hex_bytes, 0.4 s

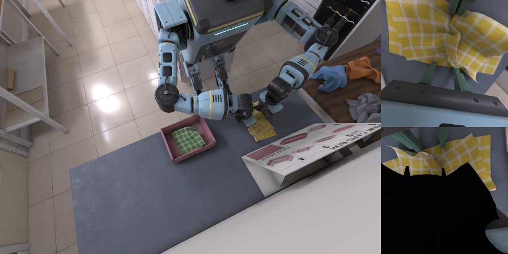R 235 800 424, 27 96 12, 40 0 -92, 2. L 337 803 475, 3 100 1, -40 0 92, 40. Base. Camera 819, -5 89 45, 100 6 0

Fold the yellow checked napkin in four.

800800800800800800FFF80F801827800800800A2E800800800
